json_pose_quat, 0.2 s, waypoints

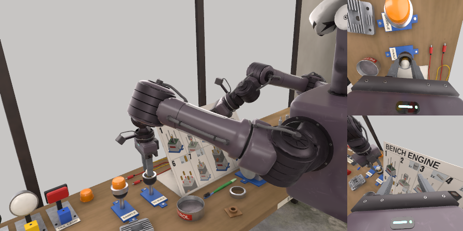R 535 25 247, 67 46 -58, 57 -82 0, 69. L 570 259 112, -1 0 -100, 98 -21 -1, 33. Base. Camera -197 699 618, 76 -56 -33, -61 -79 -6
{"right": {"position": [0.535, 0.025, 0.247], "rotation": [0.137, -0.848, -0.263, -0.440], "gripper": 0.069}, "left": {"position": [0.570, 0.259, 0.112], "rotation": [0.002, -0.779, -0.627, 0.002], "gripper": 0.033}, "base": [0.000, 0.000, 0.000]}

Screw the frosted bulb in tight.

{"right": {"position": [0.535, 0.024, 0.247], "rotation": [0.133, -0.849, -0.262, -0.440]}, "left": {"position": [0.571, 0.259, 0.112], "rotation": [0.002, -0.625, -0.780, 0.003]}, "base": [-0.001, 0.000, 0.000]}
